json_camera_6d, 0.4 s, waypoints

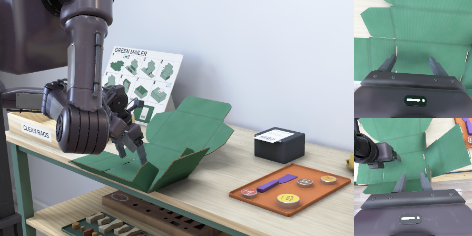R -138 74 1583, 45 57 69, 70 24 -67, 37. L -136 121 1774, 23 85 47, 70 19 -68, 90. Base. Camera 631, -4 -96 -27
{"right": {"position": [-0.138, 0.074, 1.583], "rotation": [0.547, -0.786, 0.289, 0.703, 0.244, -0.668], "gripper": 0.037}, "left": {"position": [-0.136, 0.121, 1.774], "rotation": [0.673, -0.488, 0.556, 0.704, 0.193, -0.683], "gripper": 0.090}, "base": [0.000, 0.000, 0.000]}

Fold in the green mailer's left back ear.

{"right": {"position": [-0.090, 0.088, 1.644], "rotation": [0.588, -0.712, 0.384, 0.704, 0.216, -0.676], "gripper": 0.055}, "left": {"position": [-0.187, 0.091, 1.841], "rotation": [0.663, -0.536, 0.523, 0.705, 0.213, -0.676], "gripper": 0.054}, "base": [0.000, 0.000, 0.000]}
